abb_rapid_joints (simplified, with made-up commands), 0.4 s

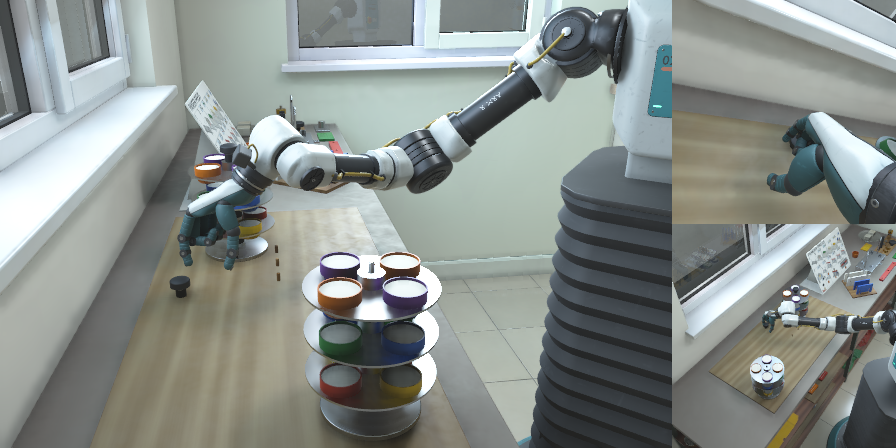R joints 25 43 80 15 -73 68, 532 -593 104, 28 11 -95, 37 -93 0, 36, tips 15 12 125, 16 82 125, 6 44 74, -10 41 66, -21 39 60. Torso joints 316. Base. Camera 1120 88 504, -76 -54 -36, -58 81 -1
MoveAbsJ [25.1,43.1,80.0,15.2,-72.6,67.5], v10, fine, tool0;
g_MoveTo 36.1;
Set_thumb [14.9,11.7,124.6];
Set_index [15.5,81.9,125.5];
Set_middle [6.2,43.8,74.1];
Set_ring [-9.9,40.5,65.9];
Set_little [-20.9,39.4,59.5];
Set_torso [315.6];
Set_base [0.0,0.0,0.0];

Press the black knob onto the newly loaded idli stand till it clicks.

MoveAbsJ [25.0,42.7,81.2,14.5,-73.5,67.9], v80, fine, tool0;
Set_thumb [14.9,11.8,124.6];
Set_index [15.1,82.5,125.5];
Set_middle [6.2,43.8,74.2];
Set_ring [-9.9,40.5,65.2];
Set_little [-21.4,39.4,58.9];
Set_base [-5.3,-32.2,0.2];
